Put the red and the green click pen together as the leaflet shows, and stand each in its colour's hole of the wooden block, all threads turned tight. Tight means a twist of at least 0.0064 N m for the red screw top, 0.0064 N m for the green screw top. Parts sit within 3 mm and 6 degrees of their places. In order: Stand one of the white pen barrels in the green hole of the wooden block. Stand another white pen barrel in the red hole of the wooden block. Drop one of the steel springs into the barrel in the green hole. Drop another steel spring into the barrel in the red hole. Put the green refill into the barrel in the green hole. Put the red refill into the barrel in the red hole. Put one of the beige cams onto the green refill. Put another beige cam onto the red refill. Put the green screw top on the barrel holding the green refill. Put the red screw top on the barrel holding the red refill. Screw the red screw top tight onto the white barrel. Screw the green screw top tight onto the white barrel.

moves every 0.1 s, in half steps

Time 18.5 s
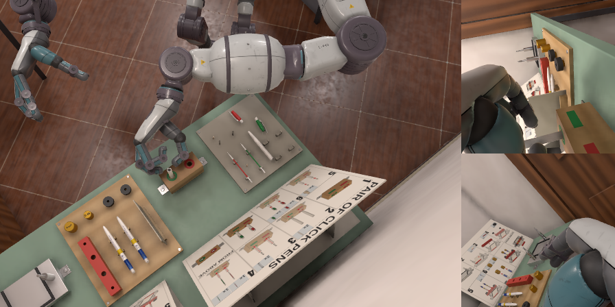C570 R398718367572526435433500426119t521486652i530630654m506630655e318705519 L465736325540542418588507547012t524464633i526419635m509446593e579712399

L538452531530496516500e544464508
L560450522538496522500e564464519
L575454514543496527500e577468528
L582458510546496529500
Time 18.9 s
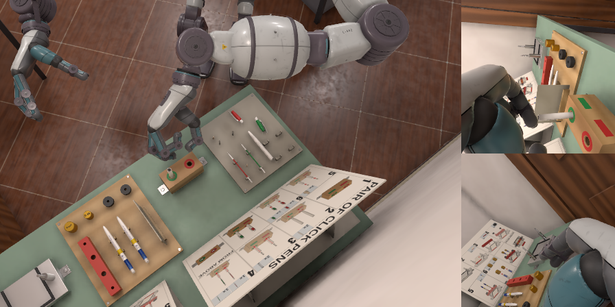C570 R398718367572526435433500426119t521486652i530630654m506630655e318705519 L474728331535563430586508550012t524464633i526419635m509446593e591705402

L584462509548494530500
L584472511549494532500
L587484513547496534500e579494550
L591502511547496534500e581502556
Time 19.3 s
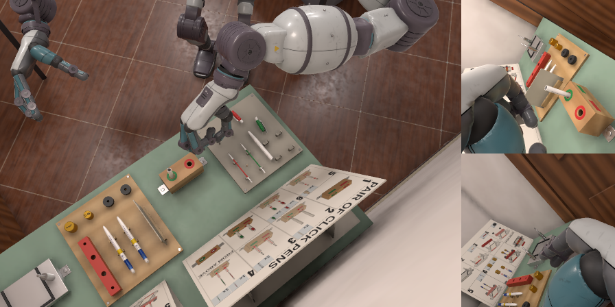C570 R398718367572526435433500426119t521486652i530630654m506630655e318705519 L493722335517591461582509557012t524464633i526419635m509446593e608702412

L592520509548494536500e575514560
L588542508546496537500e570526561
L583556507541496534500
L579568506539496533500
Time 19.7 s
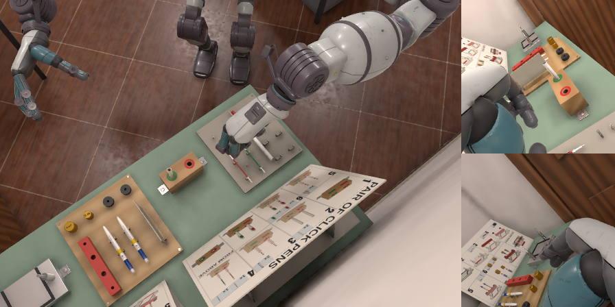C570 R398718367572526435433500426119t521486652i530630654m506630655e318705519 L511730339493599493578510562012t524464633i526419635m509446593e623707424

L575572508536496531500
L571574507534496530500
L560570506531498527500
L539558505520498517500
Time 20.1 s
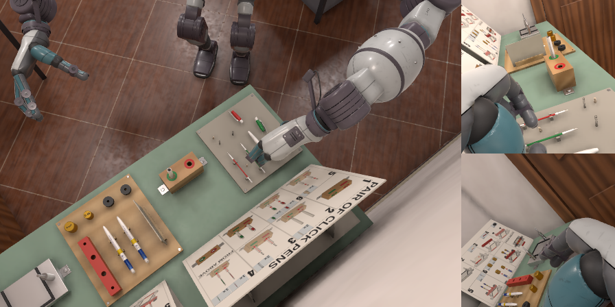C570 R398718367572526435433500426119t521486652i530630654m506630655e318705519 L524743341473595514574511566012t524464633i526419635m509446593e631714435

L520542503509498510500e508510514
L506522500503500503500
hold
hold
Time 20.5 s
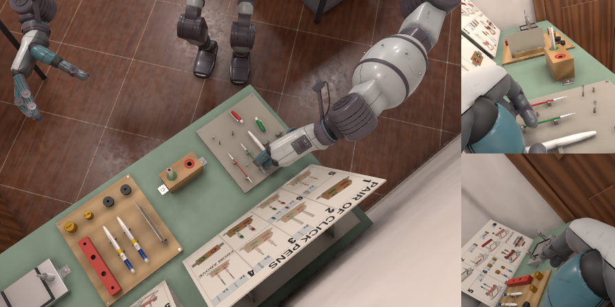C570 R398718367572526435433500426119t521486652i530630654m506630655e318705519 L528751342467592520573511567012t524464633i526419635m509446593e632716437

L500500500
hold
hold
L499498502
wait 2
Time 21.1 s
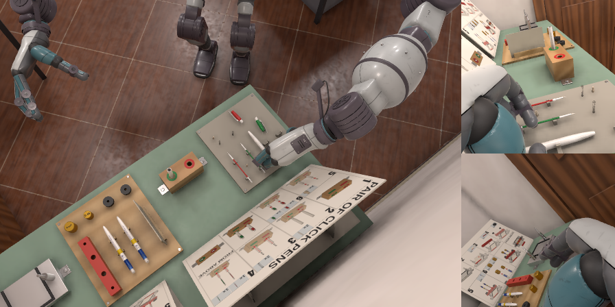C570 R398718367572526435433500426119t521486652i530630654m506630655e318705519 L527750342467592520573511567012t524464633i526419635m509446593e633716437

L500502500
L495512504t500496500i500503500
L491524507502498501500t500499500i500501500
L493528506t500497499i500503499m500500497
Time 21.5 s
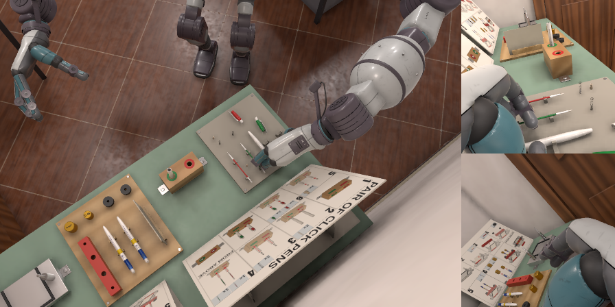C570 R398718367572526435433500426119t521486652i530630654m506630655e318705519 L526754343467592521572511568009t524462633i526421635m509446593e632717437

L497524503t500499500i500502500m500500501
L499516502t500501500i500501500m500500501
Lt500499499i500502499m500500499
Lt500499500i500501500m500500501
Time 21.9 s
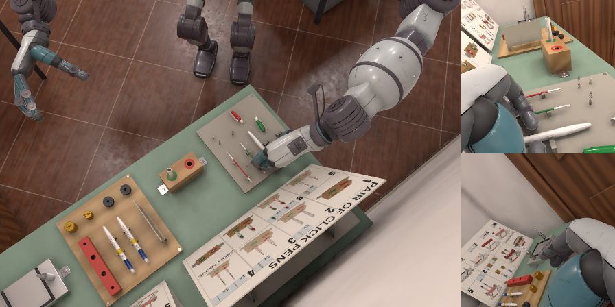C570 R398718367572526435433500426119t521486652i530630654m506630655e318705519 L526757344467592521572511568007t524461632i526423634m509446592e632718438

Lt500499500m500500499
Lt500498500i500503500m500500498
Lm500501496
Lt500497499i500503499m500500496
